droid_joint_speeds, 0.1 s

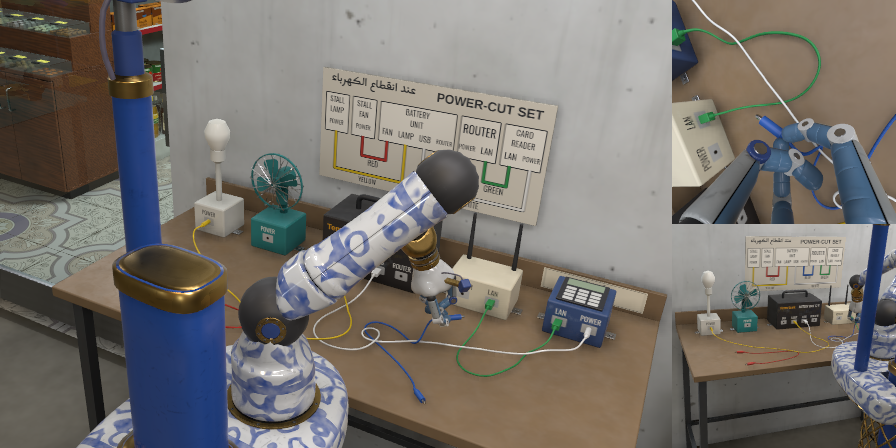R joints 60 46 65 123 94 -54 105, 500 -129 76, 26 -30 -92, -63 67 -39, 14, tips 0 28 100, 9 1 135, -8 1 135. Torso joints 534. Base. Camera -720 -562 894, 78 46 -43, 52 -85 4

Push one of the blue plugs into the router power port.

[0.16, 0.22, 0.13, -0.19, 0.01, 0.31, -1.44, 1.00, 0.000, 0.000, 0.000, 0.000, 0.000, 0.000, 0.000, 0.000, 0.000, 0.000, 0.000, 0.000, 0.00]
